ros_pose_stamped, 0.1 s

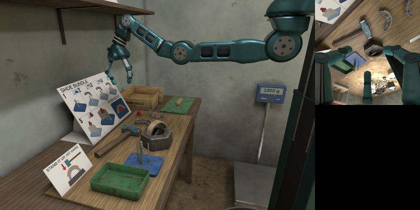R 665 -154 289, -16 7 -99, -98 -15 14, 76, tips 0 -46 152, 40 23 152, -40 23 152. Base. Camera 465 744 501, 5 -94 -35, -100 -5 -2
pose: {position: {x: 0.6648, y: -0.1541, z: 0.2891}, orientation: {x: 0.752, y: -0.653, z: -0.083, w: 0.023}}
gripper: {position: 0.0757}
thumb: {thumb_x: 0.0000, thumb_y: -0.0458, thumb_z: 0.1522}
index: {index_x: 0.0401, index_y: 0.0232, index_z: 0.1523}
middle: {middle_x: -0.0400, middle_y: 0.0231, middle_z: 0.1521}
base: {forward: 0.0000, left: 0.0000, turn_left: 0.000}

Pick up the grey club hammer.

pose: {position: {x: 0.6649, y: -0.1542, z: 0.2610}, orientation: {x: 0.753, y: -0.653, z: -0.083, w: 0.023}}
gripper: {position: 0.0759}
thumb: {thumb_x: 0.0000, thumb_y: -0.0468, thumb_z: 0.1522}
index: {index_x: 0.0405, index_y: 0.0231, index_z: 0.1523}
middle: {middle_x: -0.0402, middle_y: 0.0234, middle_z: 0.1522}
base: {forward: 0.0002, left: 0.0000, turn_left: 0.000}
